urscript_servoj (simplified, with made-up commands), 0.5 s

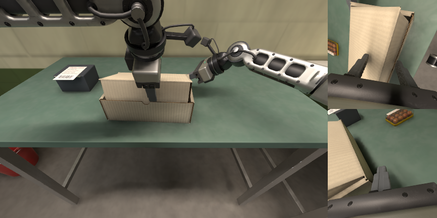R joints 84 38 -83 76 -64 46 -40, 609 -81 49, 35 73 -59, 90 -43 0, 0. L joints 116 22 -92 109 -91 87 -6, 434 27 125, 43 -2 -90, -90 4 -43, 66. Torso joints 230. Base. Head 0 41. Camera 124 0 311, 75 0 -66, 0 -100 0
right: servoj([1.4737, 0.6650, -1.4490, 1.3204, -1.1215, 0.8044, -0.6917])
right: rq_move(255)
left: servoj([2.0171, 0.3926, -1.6057, 1.8980, -1.5824, 1.5162, -0.1013])
left: rq_move(101)
set_torso([0.230])
set_base([0.000, 0.000, 0.0000])
set_head([-0.0014, 0.7195])

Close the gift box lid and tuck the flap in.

right: servoj([1.4734, 0.6640, -1.4491, 1.3188, -1.1215, 0.8046, -0.6928])
left: servoj([1.9359, 0.3779, -1.6141, 1.8246, -1.4798, 1.5292, -0.1727])
left: rq_move(102)
set_base([0.000, 0.000, -0.0002])
